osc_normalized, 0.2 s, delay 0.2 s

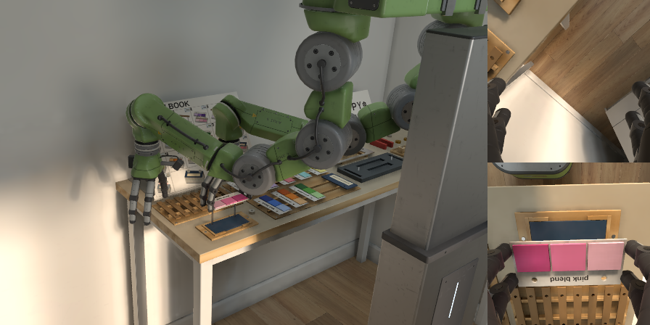R 418 198 83, 0 0 -100, -3 100 0, 116, tips 18 -66 147, 18 66 147, -18 66 147, -18 -66 147. L 449 420 109, 0 0 -100, -71 70 0, 126, tips 18 74 147, 18 -74 147, -18 -74 147, -18 74 147. Base. Camera -585 902 711, 73 -56 -39, -59 -81 4

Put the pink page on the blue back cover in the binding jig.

[0.000, 0.000, -0.005, 0.000, 0.000, 0.000, -0.60, 0.000, 0.000, 0.000, 0.000, 0.000, 0.000, 0.000, 0.000, 0.000, 0.000, 0.000, 0.000, 0.003, 0.001, -0.002, 0.000, 0.000, 0.000, -1.00, 0.000, 0.000, 0.000, 0.000, 0.000, 0.000, 0.000, 0.000, 0.000, 0.000, 0.000, 0.000, 0.000, 0.000, 0.000]
